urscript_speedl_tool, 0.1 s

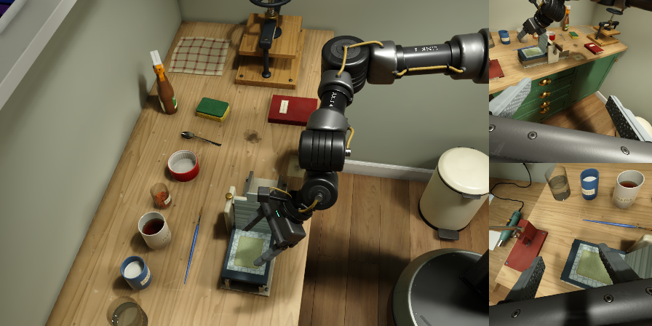R -38 882 426, -67 71 -23, -31 2 95, 79. L 425 737 225, -58 39 72, 79 4 61, 110. Camera 1068, -5 81 59, 100 7 0

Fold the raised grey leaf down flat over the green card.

speedl(in_tool([0.064, 0.030, -0.078, 0.51, 0.03, -0.50]), a=5) # right
rq_move(84) # right
speedl(in_tool([0.000, 0.000, 0.000, 0.00, 0.00, 0.00]), a=5) # left
rq_move(0) # left
